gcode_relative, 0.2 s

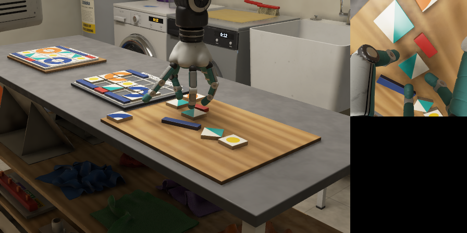R 524 -216 54, 0 1 -100, -29 -96 -1, 58, tips 0 -37 147, 113 -37 129, 22 31 147, -21 30 147, -111 -36 131. Base. Camera -452 -782 436, 79 49 -36, 53 -85 1

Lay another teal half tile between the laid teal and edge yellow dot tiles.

G91 G1 X-2.0 Y-12.9 Z-2.4
